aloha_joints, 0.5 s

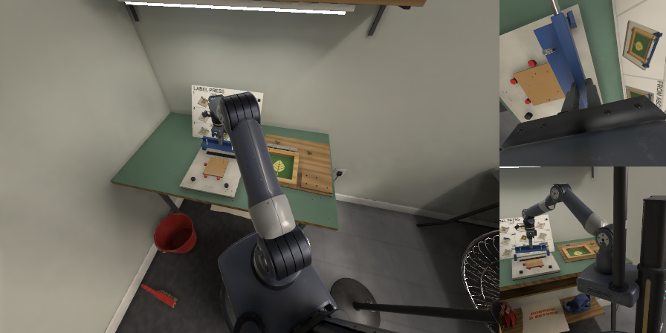R joints 4 61 49 3 68 -57, 677 -33 104, 4 5 -100, 78 -62 0, 16. Torso joints 510. Base. Camera 11 121 729, 56 -27 -79, -44 -90 0
[0.072, 1.057, 0.859, 0.053, 1.189, -0.991, 0.14, 0.510, 0.000, 0.000, 0.000]

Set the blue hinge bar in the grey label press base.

[0.067, 1.071, 0.848, 0.053, 1.187, -0.986, 0.00, 0.510, 0.000, 0.000, 0.000]
